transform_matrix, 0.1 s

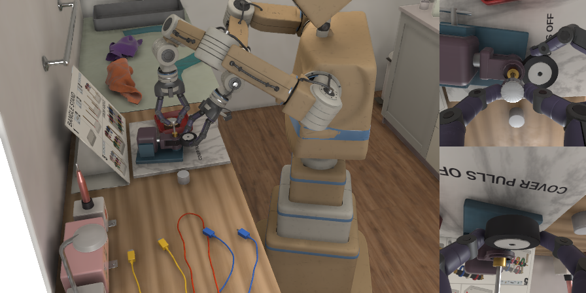R 430 98 869, 57 35 -74, -53 85 0, 52, tips 0 -35 146, 0 33 146. L 475 110 940, 0 0 -100, -93 -38 0, 18, tips 0 17 145, 0 -17 146. Base. Camera 76 1286 1711, 17 -80 -58, -98 -18 -4
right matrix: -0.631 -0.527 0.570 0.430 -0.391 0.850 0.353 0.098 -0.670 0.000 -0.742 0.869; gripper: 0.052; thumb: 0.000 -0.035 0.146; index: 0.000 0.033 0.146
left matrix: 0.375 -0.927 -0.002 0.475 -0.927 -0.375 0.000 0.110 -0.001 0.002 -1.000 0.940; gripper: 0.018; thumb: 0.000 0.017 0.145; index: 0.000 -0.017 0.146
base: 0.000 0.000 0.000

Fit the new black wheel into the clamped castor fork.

right matrix: -0.630 -0.527 0.570 0.431 -0.391 0.850 0.354 0.099 -0.671 0.000 -0.742 0.869; gripper: 0.037; thumb: 0.000 -0.018 0.142; index: 0.000 0.008 0.139
left gripper: 0.003; thumb: 0.000 -0.004 0.135; index: 0.000 0.013 0.131
